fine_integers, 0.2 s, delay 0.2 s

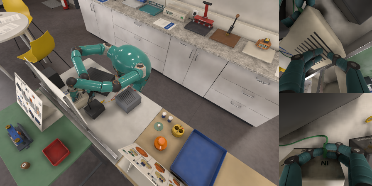R 531 23 895, 6 -1 -100, 7 100 -1, 5, tips 0 -13 130, 12 8 130, -12 9 131. L 648 4 967, 11 -24 -97, 74 67 -8, 12, tips 0 13 143, 12 -14 144, -12 -17 146. Base. Camera 795 806 1931, -46 -37 -81, -66 75 3
53061,2255,89502,1090,30787,-124,454,0,-1323,12961,1152,784,13025,-1152,899,13144,64793,402,96673,11809,26870,-2567,1208,0,1330,14340,1151,-1436,14442,-1151,-1740,14621,0,0,0

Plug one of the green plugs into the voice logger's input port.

52933,2170,89403,1238,30766,-130,0,0,-640,12584,1151,301,12797,-1152,283,12831,65017,616,95655,11839,26956,-2491,1860,0,1796,14538,1152,-1645,14620,-1152,-1753,14616,24,2,0
